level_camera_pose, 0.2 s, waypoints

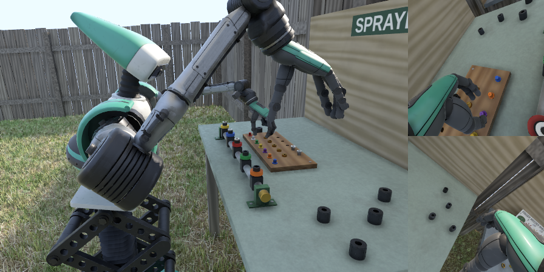R 179 130 516, 1 100 0, 99 -1 11, 96, tips 15 -12 123, 21 106 124, 4 106 125, -13 107 122, -28 104 102. L 228 368 1137, -5 100 -2, -86 -3 51, 39, tips 15 -20 125, 24 -74 126, 6 -73 125, -10 -40 66, -21 -39 59. Base. Camera 485, -1 31 95, 100 5 0
R545532379501600500599499511096t500500500i500500500m500500500r500500500l500500500 L557592534495600498414497551039t500500500i500500500m500500500r500500500l500500500 B500500500

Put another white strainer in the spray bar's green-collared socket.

R545532379500600500599500511096 L581601541494600497414496551039 B501501500
